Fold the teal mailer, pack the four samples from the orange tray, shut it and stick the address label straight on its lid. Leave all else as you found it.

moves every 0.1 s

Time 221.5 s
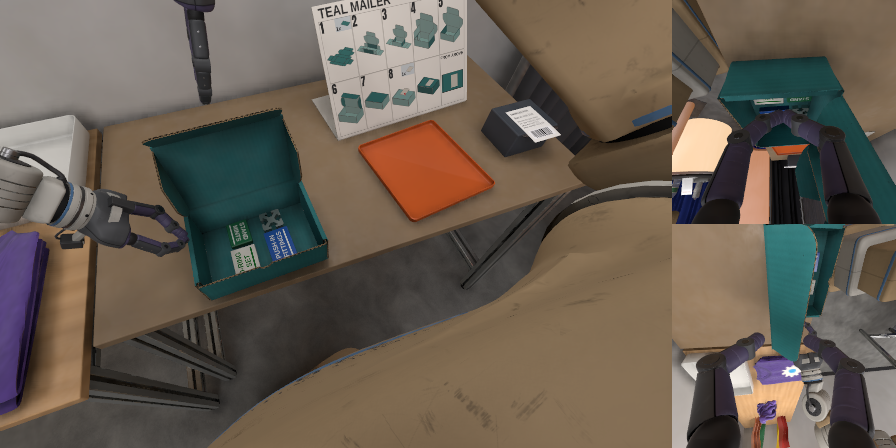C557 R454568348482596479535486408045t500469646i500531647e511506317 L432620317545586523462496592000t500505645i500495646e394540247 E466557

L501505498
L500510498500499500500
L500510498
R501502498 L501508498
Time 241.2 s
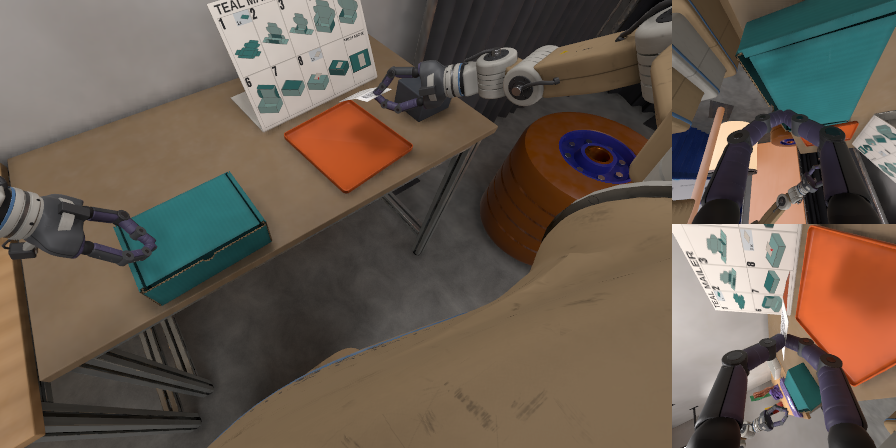C557 R525611404417543536530588464000t500495645i500505645e597547332 L423615310545586523461495592000t500505645i500495646e386536240 E466557

hold
hold
hold
hold
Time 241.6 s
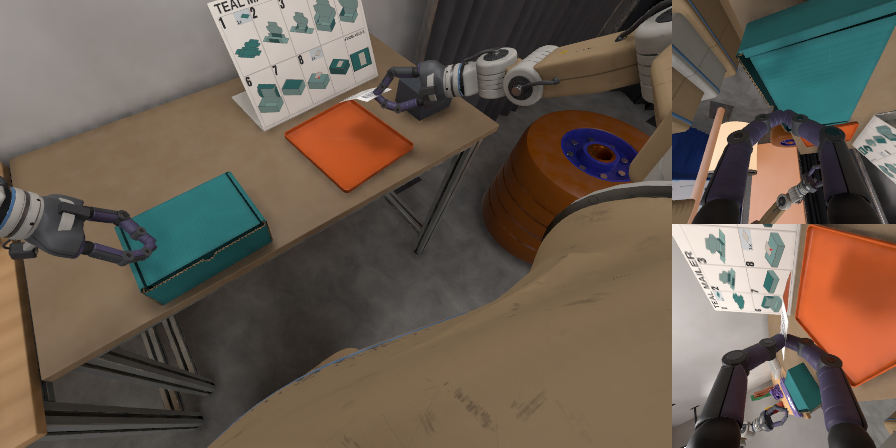C557 R525612403417543536530588463000t500495645i500505645e596547331 L423615310545587523461496592000t500505645i500495646e385536239 E466557

hold
E512500
E538500
E571500
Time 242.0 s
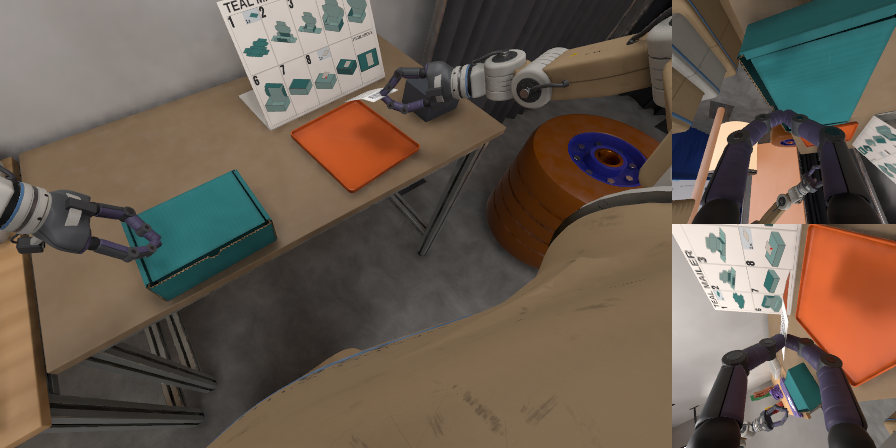C557 R533611402419543540528588462000t500495645i500505645e601547327 L426615313546586521465496594000t500505645i500495646e386536245 E468557

E599500
E611500
E604500
E577500
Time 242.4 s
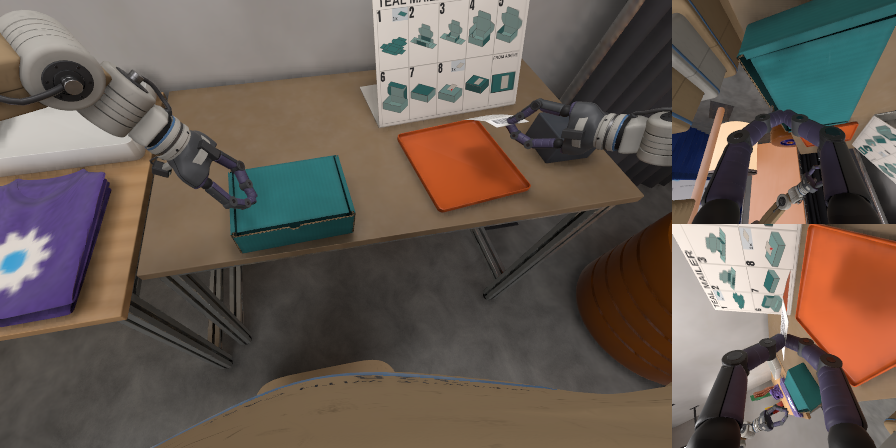C557 R600611373442543570510588454000t500495645i500505645e632547276 L467615336550586500507496600000t500505645i500495646e402536290 E493557

hold
hold
hold
hold
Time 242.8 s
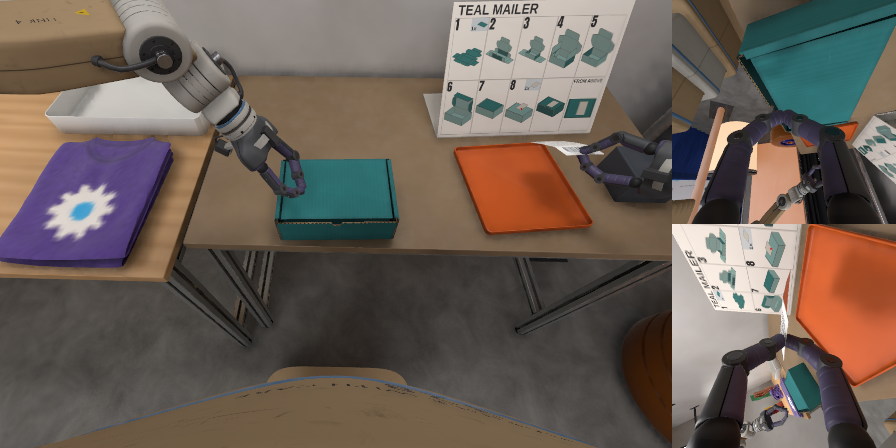C557 R620611357453543577503588453000t500495645i500505645e637547256 L483615340550586493522496598000t500505645i500495646e412536304 E501557

hold
hold
hold
R489497497 L491498507501492496500
R477496496 L483497516502484492500
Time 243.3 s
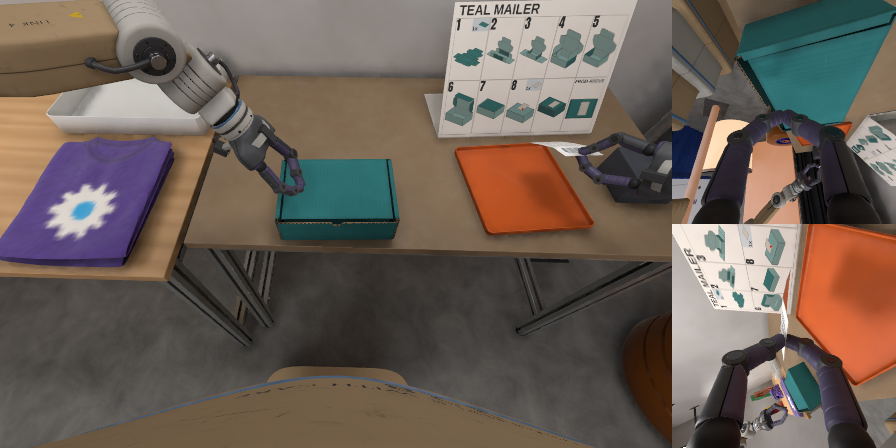C557 R618611356454543578503588453000t500495645i500505645e637547255 L481614342553585497515494599000t500505645i500495646e410537304 E501557

R467495495 L476497522503479489500
R462495495500501500500 L475497524504477487500
R458495494 L476497523504477487500
R453495493 L477497522504477488500
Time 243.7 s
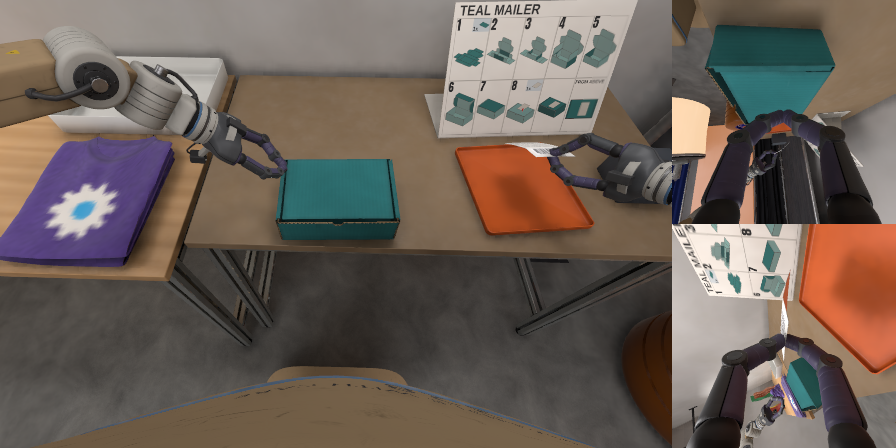C557 R602610354455543578502588453000t500495645i500505645e639545253 L472613353564574520481490598000t500505645i500495646e395545298 E501557

R450494493500500500500 L481497519503481490500
R448495493 L484498516502484492500
R449495493500500500500e494499516 L490499508502491495500
R449495493500501500500 L496499502
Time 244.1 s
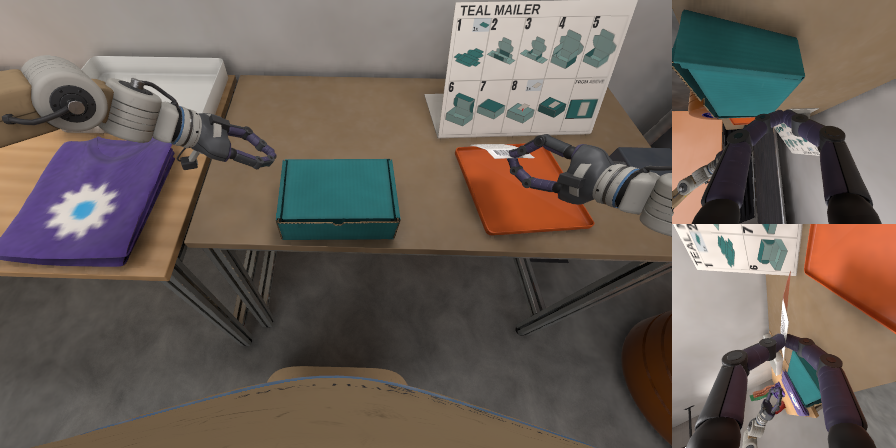C557 R584609352455543578502588453000t500495645i500505645e637545257 L467613359566567534462490592000t500505645i500495646e388550293 E501557

R448494493
R449495493
R448497493
R448498493501501500500
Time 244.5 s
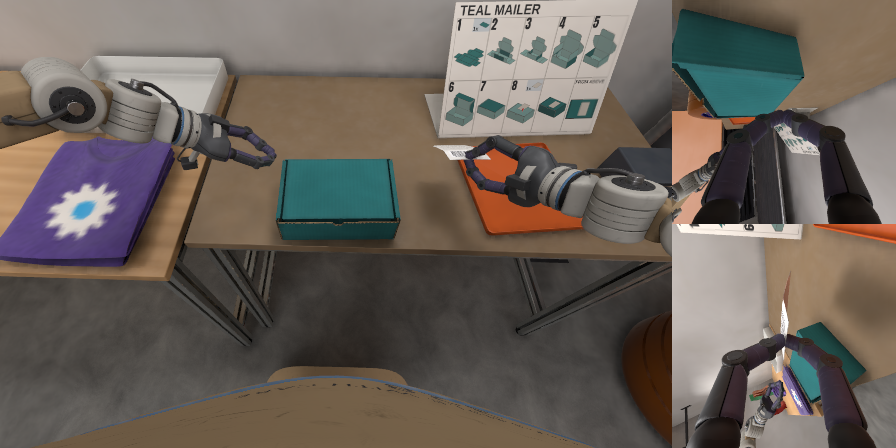C557 R559607350456543579502588453000t500495645i500506645e633547266 L467613359566567535462490592000t500505645i500495646e388550292 E501557

R448499492e476510533
R449499493500501500500
R449500493500501500500
R448502492
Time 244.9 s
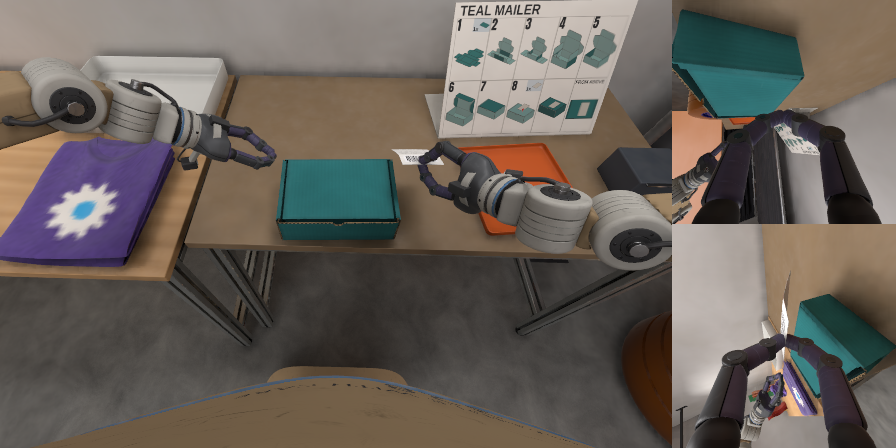C557 R540608347457543579501588453000t500495645i500506645e622552279 L467613359566567535462490592000t500505645i500495646e388550292 E501557

R449502493
R449501493500501500500e458515528
R451501493e458513524
R454501493501501500500e458513520
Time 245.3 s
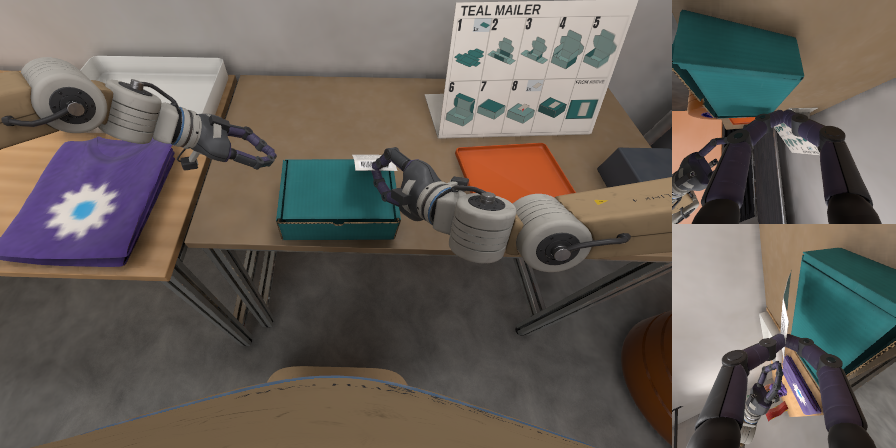C557 R517609345458543580500588453000t500495645i500506645e606559290 L467613359566567535462490592000t500505645i500495646e388550292 E501557

R460500493
R466500494
R472500495
R479500496500501500500
